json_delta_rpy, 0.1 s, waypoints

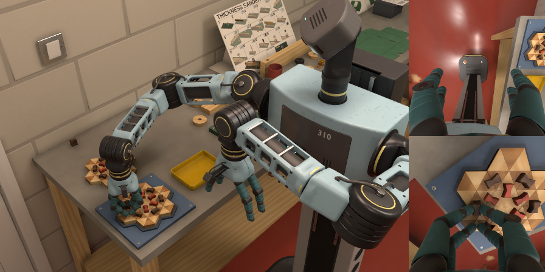R 445 -376 44, -1 0 -100, -87 50 0, 6, tips 19 -11 130, 19 11 131, -19 8 130, -19 -8 129. L 345 -51 245, 0 0 -100, 0 -100 0, 112, tips 19 66 131, 19 -66 131, -19 -66 131, -19 66 131. Base. Camera 895 444 1001, -54 -58 -61, -71 70 -3

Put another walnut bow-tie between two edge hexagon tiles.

{"right": {"position": {"x": 0.1, "y": 0.3, "z": -0.2}, "rotation": {"roll": 0.1, "pitch": -0.4, "yaw": -0.6}, "grip": 0.11, "thumb": {"thumb_x": 0.0, "thumb_y": -3.9, "thumb_z": 0.0}, "index": {"index_x": 0.0, "index_y": 3.5, "index_z": -0.6}, "middle": {"middle_x": 0.0, "middle_y": 4.0, "middle_z": 0.0}, "ring": {"ring_x": 0.0, "ring_y": -4.0, "ring_z": 0.0}}, "left": {"position": {"x": -0.7, "y": 0.0, "z": 0.2}, "rotation": {"roll": -0.1, "pitch": -0.1, "yaw": 0.0}}, "base": {"forward": -0.5, "left": 0.1, "turn_left": 0.0}}
